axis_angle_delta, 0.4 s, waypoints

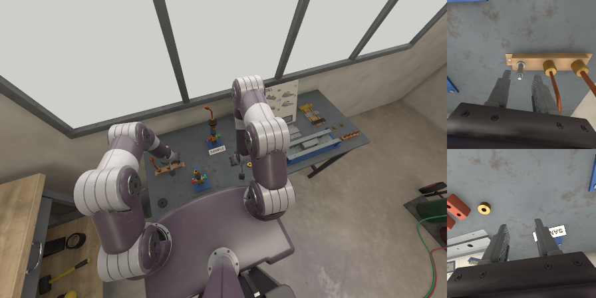R 327 -228 932, 29 -4 -95, 14 99 0, 45. L 480 105 888, 25 -5 -97, 21 98 0, 38. Base. Camera 6 -25 1726, 47 -18 -86, -36 -93 0

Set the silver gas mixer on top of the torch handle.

left position: 1.0 -0.4 -4.3
